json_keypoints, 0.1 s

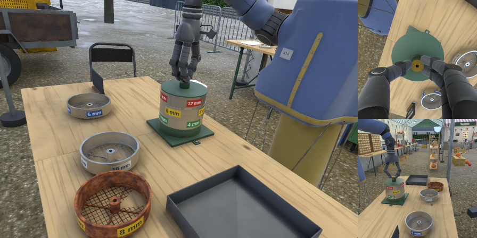R 654 -36 217, -2 1 -100, 87 49 -1, 21, tips 0 -25 176, 15 17 177, -15 21 177. Camera 1049 621 445, -45 -76 -46, -88 46 9
{"arm": {"points": [656.0, -37.4, 336.6, 636.3, -46.5, 216.9, 671.9, -26.3, 216.5], "thumb": [0.0, -24.7, 176.2], "index": [15.2, 16.7, 177.0], "middle": [-15.2, 20.8, 177.1]}}

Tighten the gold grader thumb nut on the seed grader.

{"arm": {"points": [657.4, -35.8, 337.4, 642.5, -38.7, 217.6, 669.9, -31.6, 217.3], "thumb": [0.0, -25.7, 176.2], "index": [15.2, 17.7, 177.0], "middle": [-15.2, 21.8, 177.1]}}
